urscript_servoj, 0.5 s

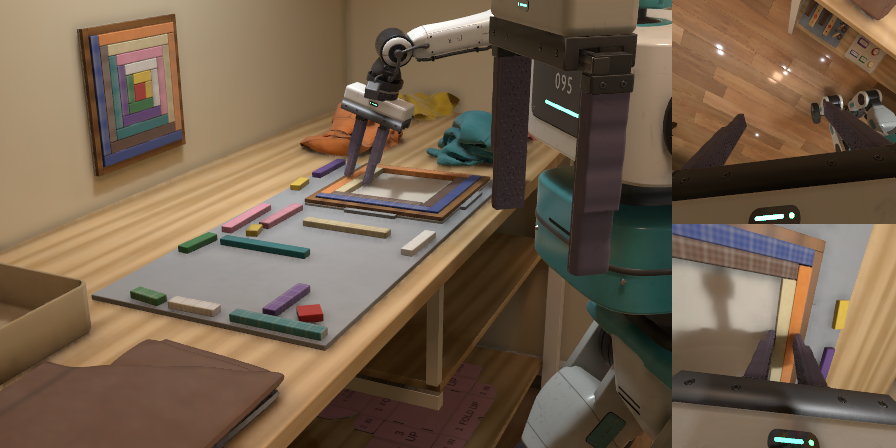R joints 75 118 -84 114 -96 67 -53, 280 -607 37, 23 -17 -96, 76 -59 29, 30. L joints -4 125 21 89 126 -104 11, 369 450 301, 0 0 -100, 0 -100 0, 128. Torso joints 272. Base. Camera 620 998 507, -17 -93 -33, -98 19 -2
servoj([1.3059, 2.0611, -1.4574, 1.9967, -1.6786, 1.1699, -0.9256]) # right
rq_move(195) # right
servoj([-0.0781, 2.1821, 0.3712, 1.5509, 2.1947, -1.8074, 0.1992]) # left
rq_move(0) # left
set_torso([0.272])
set_base([0.000, 0.000, 0.0000])

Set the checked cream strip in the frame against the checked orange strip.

servoj([1.3433, 2.0804, -1.4089, 2.0514, -1.6732, 1.2671, -0.8559]) # right
rq_move(196) # right
servoj([-0.0802, 2.1813, 0.3704, 1.5527, 2.1936, -1.8046, 0.1999]) # left
set_torso([0.273])
